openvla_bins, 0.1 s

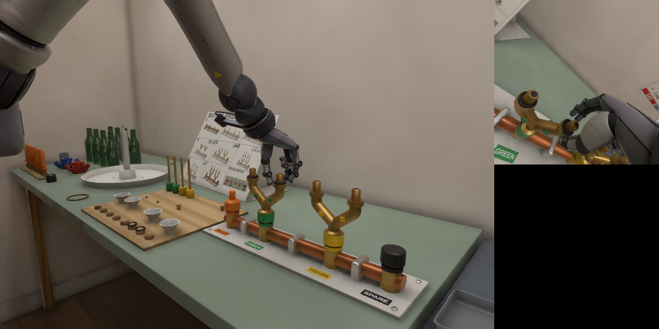R 68 28 693, 4 98 21, 87 -14 48, 34, tips 13 16 105, 20 62 106, 5 63 106, -8 34 55. Base. Camera 318, -1 -98 -20

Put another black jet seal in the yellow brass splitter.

128 123 127 128 128 128 106 128 128 128 128 128 128 128 128 128 128 128 128 128 128 128
